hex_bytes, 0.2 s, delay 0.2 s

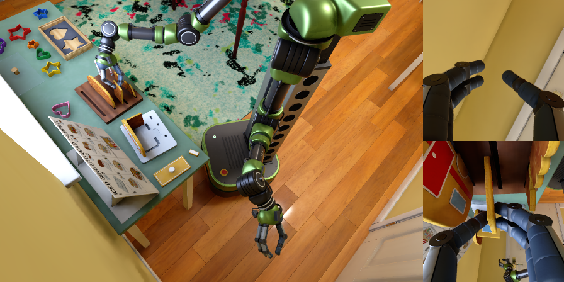R -372 1054 853, 30 79 -54, 76 14 63, 3, tips 0 -12 144, 12 8 146, -12 8 147. L 268 958 116, 7 36 -93, 91 36 21, 24, tips 0 21 145, 12 -20 147, -12 -20 147. Base. Camera 1927, 6 88 47, 100 -7 0

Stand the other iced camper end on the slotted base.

7FF7FA7FF800800800FFF800800800800800800800800800800800800800800800D08800800800800800800800800800800800800
